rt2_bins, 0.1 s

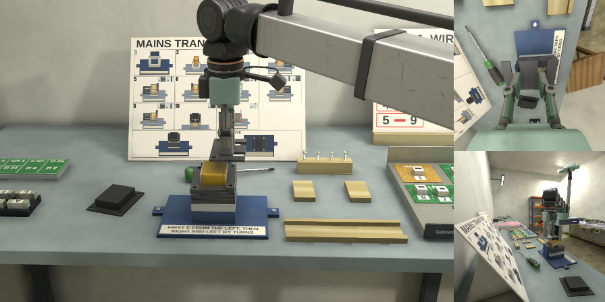R 619 -553 141, 0 0 -100, 2 100 0, 31. Base. Camera 566 285 505, 6 -91 -41, -100 -6 -2

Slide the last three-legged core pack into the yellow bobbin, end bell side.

0 144 131 124 128 128 129 254 128 128 128
